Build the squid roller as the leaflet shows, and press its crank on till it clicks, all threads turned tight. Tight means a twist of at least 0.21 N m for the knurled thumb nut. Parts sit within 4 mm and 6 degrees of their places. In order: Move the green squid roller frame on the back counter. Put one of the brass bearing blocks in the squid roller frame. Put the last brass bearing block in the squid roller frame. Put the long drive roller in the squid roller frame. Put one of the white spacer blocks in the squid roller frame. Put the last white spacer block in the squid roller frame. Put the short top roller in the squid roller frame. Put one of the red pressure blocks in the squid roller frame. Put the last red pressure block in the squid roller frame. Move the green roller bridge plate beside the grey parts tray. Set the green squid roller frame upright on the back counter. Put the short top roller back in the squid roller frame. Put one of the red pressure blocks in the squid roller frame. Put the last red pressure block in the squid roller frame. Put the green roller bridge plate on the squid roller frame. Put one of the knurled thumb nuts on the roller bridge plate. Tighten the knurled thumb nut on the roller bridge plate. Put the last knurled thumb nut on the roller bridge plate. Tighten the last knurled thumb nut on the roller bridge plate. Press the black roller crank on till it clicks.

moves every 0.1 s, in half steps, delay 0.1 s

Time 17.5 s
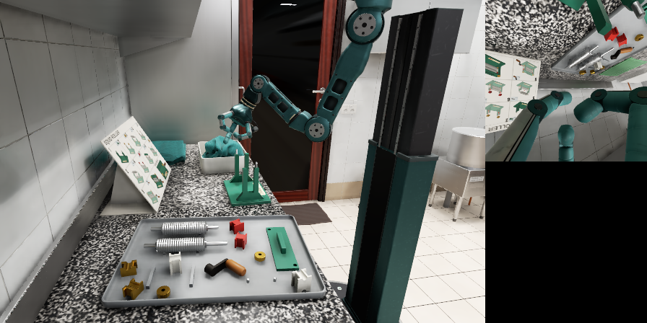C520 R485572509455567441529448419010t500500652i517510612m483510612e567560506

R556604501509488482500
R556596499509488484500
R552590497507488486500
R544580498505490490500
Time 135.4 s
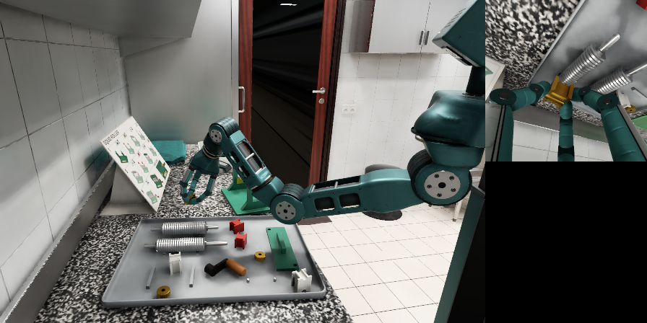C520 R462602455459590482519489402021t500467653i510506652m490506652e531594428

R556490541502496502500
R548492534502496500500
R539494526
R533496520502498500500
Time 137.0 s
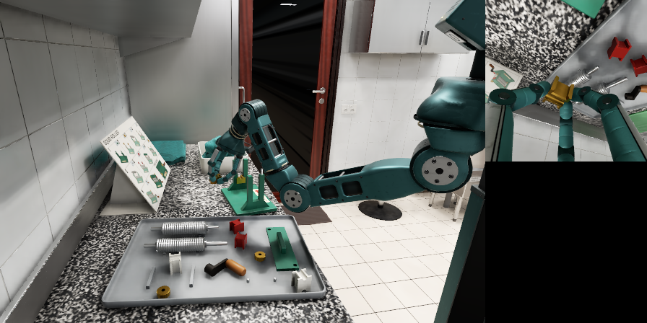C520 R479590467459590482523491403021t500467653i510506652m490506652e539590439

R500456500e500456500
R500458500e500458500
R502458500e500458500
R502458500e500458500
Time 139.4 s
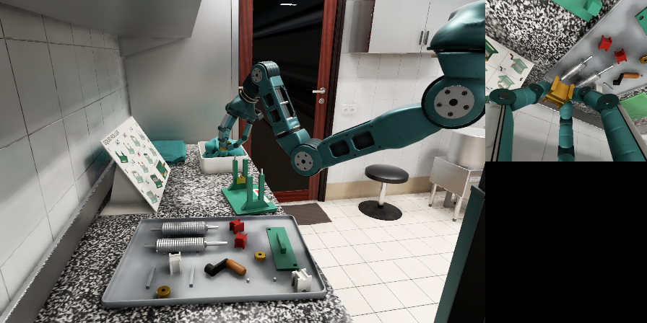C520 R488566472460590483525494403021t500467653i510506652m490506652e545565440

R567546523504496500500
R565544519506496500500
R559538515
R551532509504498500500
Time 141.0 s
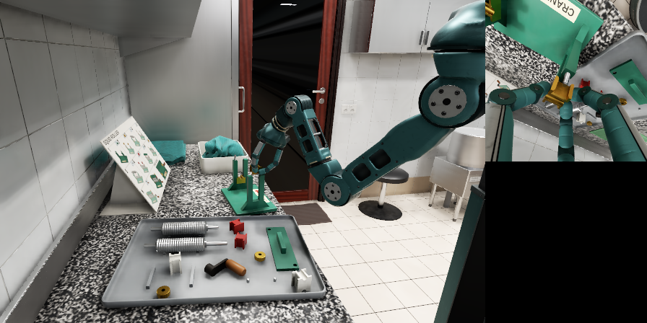C520 R512589478461591487531500405021t500467653i510506652m490506652e568586437

R500520500
R500524500
R502530500
R502538500
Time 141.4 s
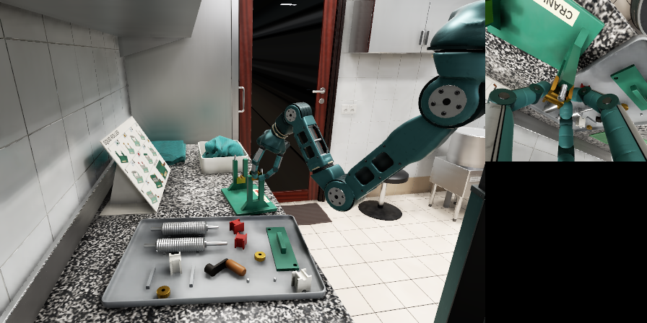C520 R512594478461591487531500405021t500467653i510506652m490506652e570589435

R500542500
R500546498
R500548498
R502546500
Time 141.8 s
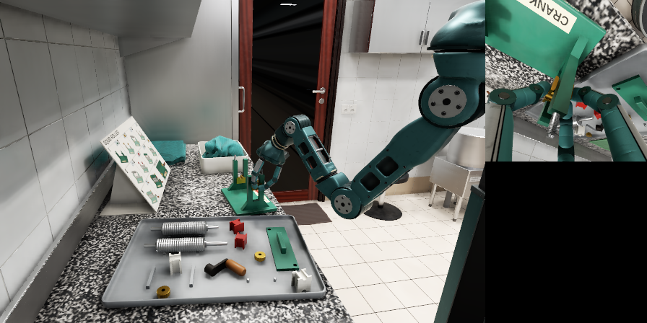C520 R512604478461591487531500405021t500467653i510506652m490506652e573593431

R502542500
R500532500
R500524500
R500512500
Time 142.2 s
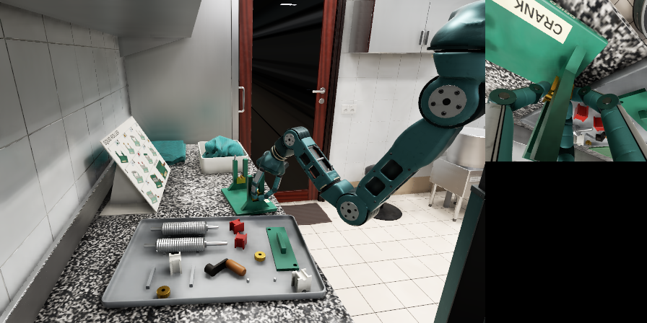C520 R512612478461591487531500405021t500467653i510506652m490506652e577595427

hold
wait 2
Rt500485500i503502500m497502500
Rt500477498i504503500m496503500
Rt500477498i506503500m494503500
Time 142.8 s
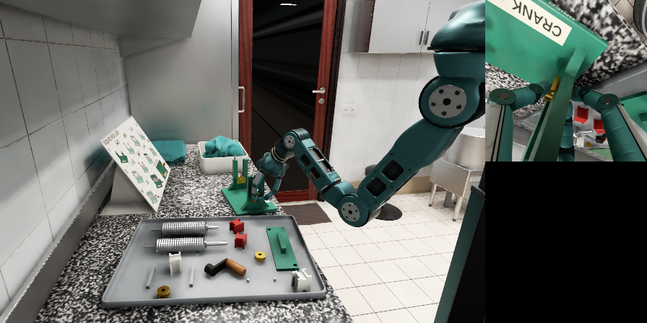C520 R512613478461591488530500405022t500466653i510506652m490506652e577596426

Rt500490499
R500502500t500506501i500500501m500500501
Rt500511501i498499500m502499500
Rt500510501i497498500m503498500
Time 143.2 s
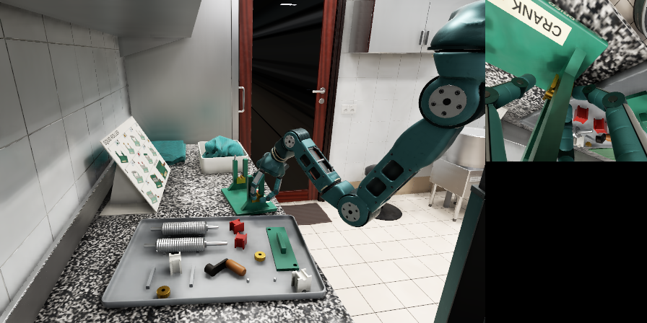C520 R512613478461591488530500405042t500447652i515509652m485509652e577596426

hold
hold
R506486500
R512470501
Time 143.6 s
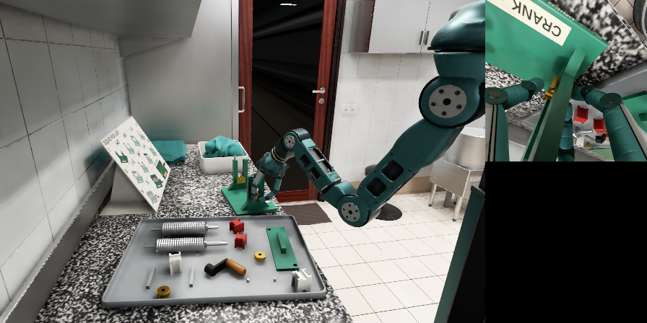C520 R512613478461591488530500405031t500457652i513507652m487507652e577596426

R516460503
R518456505
R518454505
R518452505
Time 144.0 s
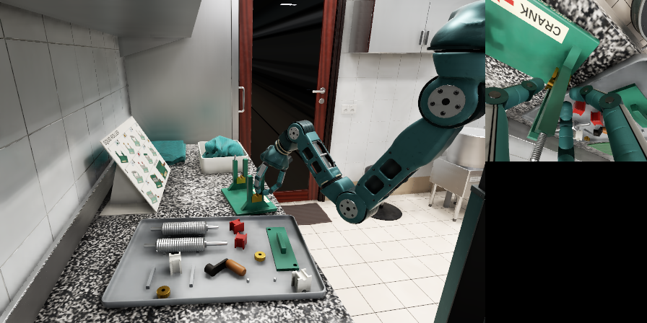C520 R515607479461591488530500405031t500457653i512507652m488507652e576595429

R516448505500502502500
R514446501
R508444496500502502500
R499442490500502502500
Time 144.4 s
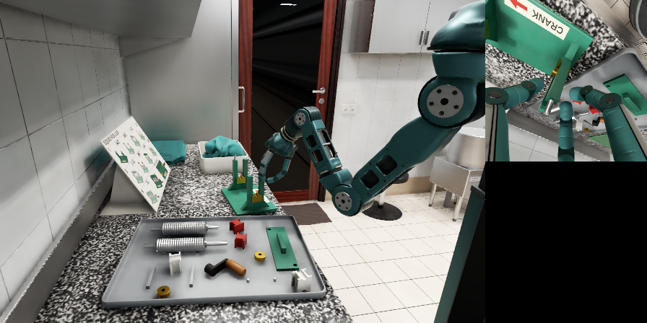C520 R519594479460591488529501404031t500457653i512507652m488507652e575591434

R485446481498504502500
R467454476496506502500
R445470473492508500500
R426488470488510499500
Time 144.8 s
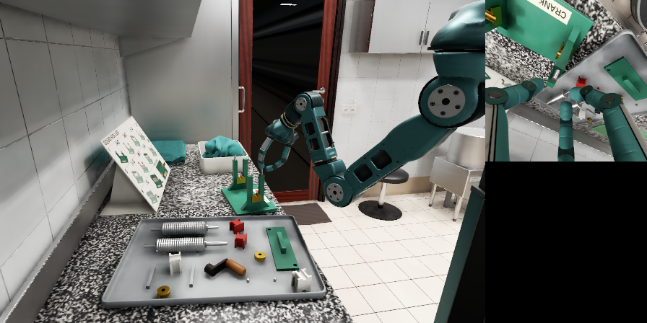C520 R516583476457590489526501404031t500457653i512507652m488507652e569587438

R412506467486512495500
R404522463485512491500
R400532455487512487500
R401540449491512484500
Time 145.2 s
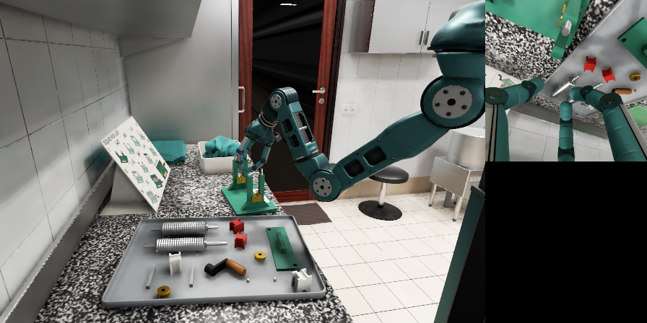C520 R498583469460590483518490402031t500457653i512507652m488507652e557581435

R407544441495512484500
R412548432497510482500
R418548424501508482500
R426548418507506482500
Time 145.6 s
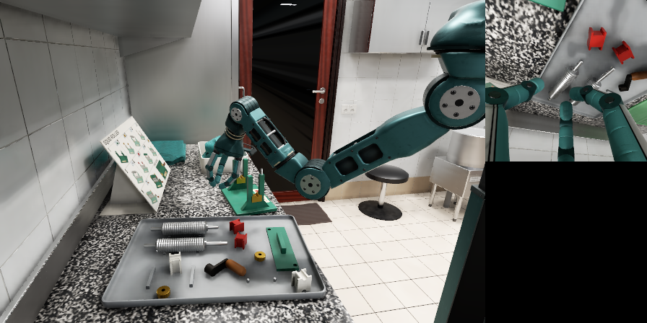C520 R478593456470594481508483402031t500457653i512507652m488507652e544575426

R437546415511504483500
R447544415511502485500
R460538422511500487500
R470530431513498489500
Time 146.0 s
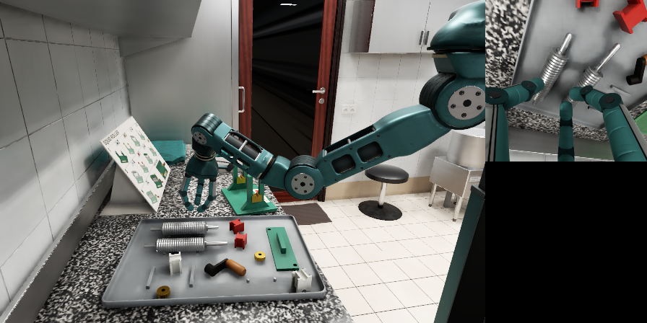C520 R464603438483598488503488401031t500457653i512507652m488507652e534568413

R479524443512498491500
R483520449510498493500
R488516457510498495500
R490512466508498498500
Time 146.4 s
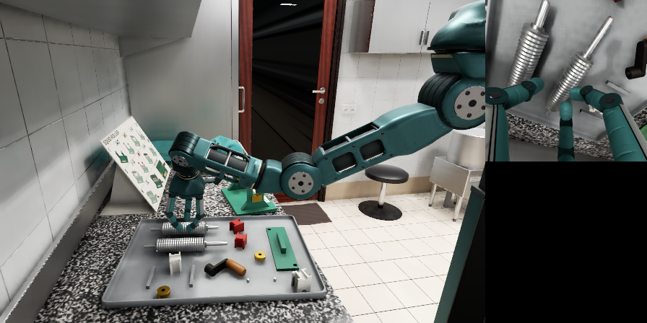C520 R459609425490599496504496400031t500457653i512507652m488507652e530564403

R497508480504498498500
hold
hold
hold
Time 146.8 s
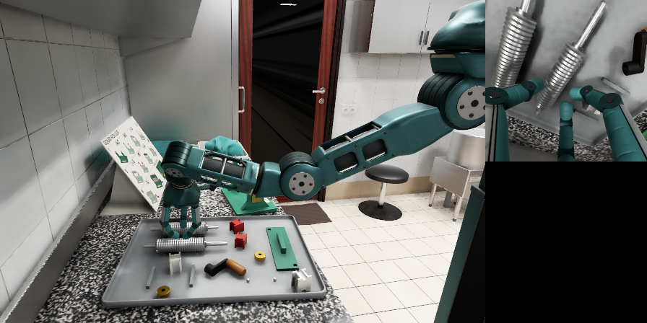C520 R458611420492600500505500400031t500457653i512507652m488507652e529562400

hold
hold
Rt500496500i508505500m492505500
hold
Rt500497500
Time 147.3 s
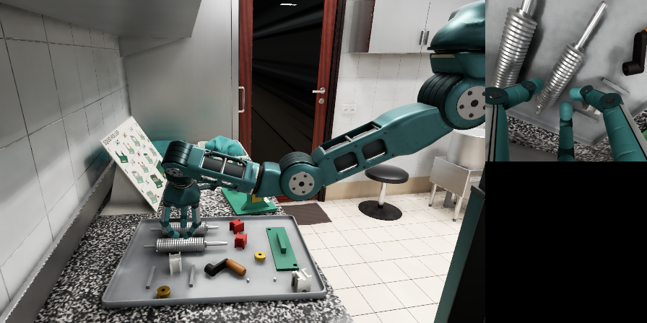C520 R458611421492600500505500400033t500457653i513508652m487508652e529562400

hold
hold
hold
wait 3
R496518500
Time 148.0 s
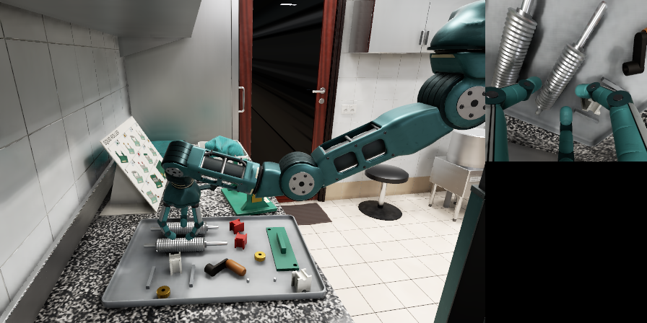C520 R458611421492600500505500400046t500454653i520512652m480512652e529562400

R494536498
R494542498
R494538500
R496532502
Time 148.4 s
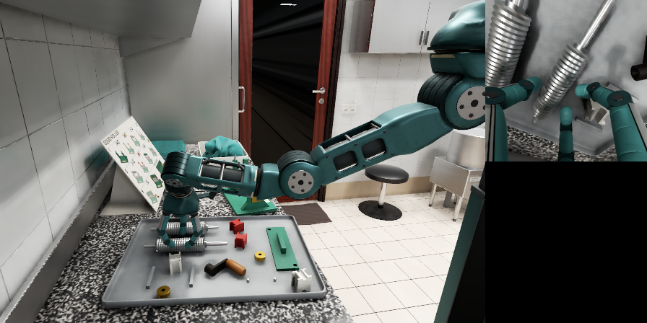C520 R457618420492600500505500400046t500454653i520512652m480512652e528562400

R498528504500500502500
R498522504
R498516504
R498508502
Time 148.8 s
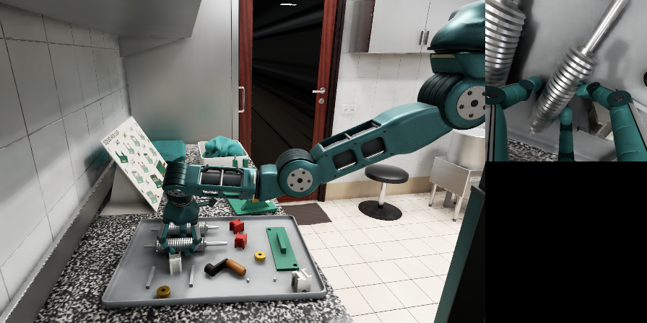C520 R456624421491600500505500400046t500454653i520512652m479512652e528561400

hold
hold
hold
Rt500522500
hold
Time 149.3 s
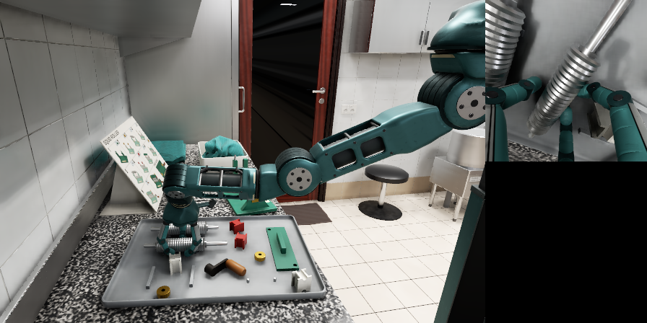C520 R456624421491600500505500400046t500454653i520512652m479512652e528560400

Rt500521500
Rt500524496m501499500
Rt500526494i499499500m503499500
Ri498499500m504498500
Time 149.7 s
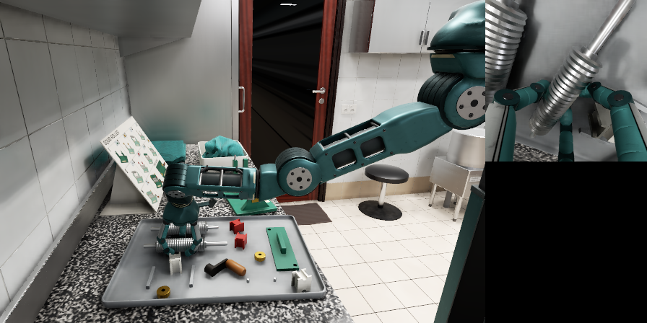C520 R456624422491600500505500400039t500467656i522513653m478513653e528560400

Ri496498499m506496499
Ri494496498m509495498
Ri492495497m511494496
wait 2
R498486494
R497470490500498500500
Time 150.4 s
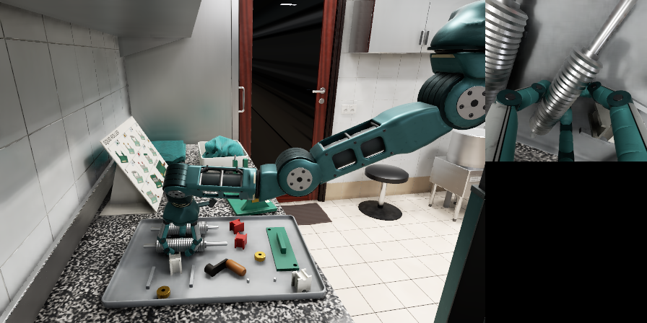C520 R456624422491600500505501400039t500467656i522513653m478513654e528560400

R495452484500496500500
R495444482500496502500
R497448488
R502470496
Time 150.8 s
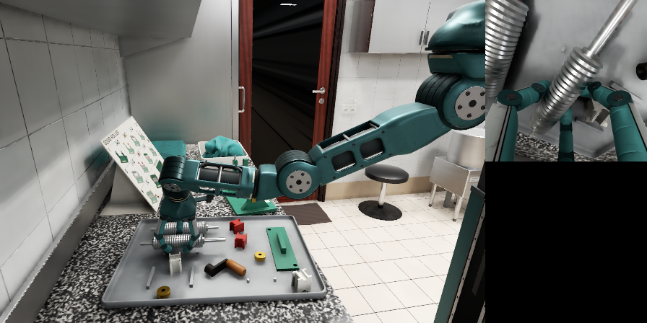C520 R455618419491600499507500400039t500467657i522513654m478513654e528561399

hold
hold
R497480484500496502500
R494466466500490502500
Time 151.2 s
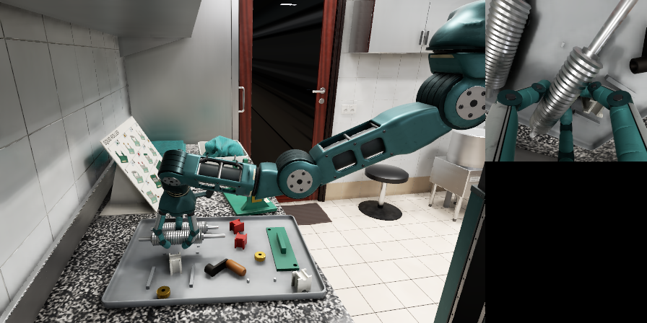C520 R455616418491600499508500400039t500467657i522513654m478513654e528561399

R493456446502486502500
R497456434502482502500
R498456416500478504500
R499456406498476504500
